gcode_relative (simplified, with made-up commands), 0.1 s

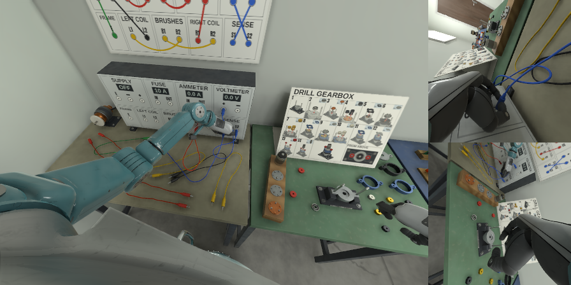R 376 -371 163, 30 -26 -92, 66 75 0, 11, tips 18 28 106, 17 66 108, 6 43 74. L 602 169 66, 48 9 -87, -17 99 0, 2, tips 19 -34 107, 19 -57 108, 6 -45 63. Base. Head 21 51. Camera 109 28 618, 59 23 -77, 36 -93 0

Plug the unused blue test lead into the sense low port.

T1 G91 G1 X0.0 Y0.0 Z0.0 A0.0 B0.0 C0.0 S11.3
T2 G91 G1 X0.0 Y0.0 Z0.0 A0.0 B0.0 C0.0 S0.0
T2 M100 (thumb) 0.2 -1.1 -1.0
T2 M100 (index) 0.3 1.5 -1.5
